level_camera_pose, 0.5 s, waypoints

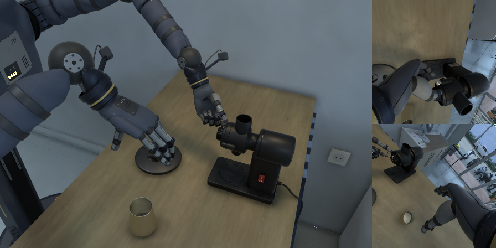R -86 431 465, 0 100 0, 99 0 -16, 96, tips 15 -12 123, 21 106 124, 4 106 125, -13 107 122, -28 104 102. L 123 551 708, 40 29 -87, -16 -91 -38, 26, tips 15 -18 125, 15 -75 125, 7 -44 74, -10 -40 65, -22 -39 59. Base. Camera 717, 1 61 79, 100 -1 0
R478608366500600500599500484096t500500500i500500500m500500500r500500500l500500500 L531638427540529413484409462026t500500500i500500500m500500500r500500500l500500500 B500500500

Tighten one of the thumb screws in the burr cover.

R478608366500600500599500483096 L524637433540529413484409462025t500498500i500499500
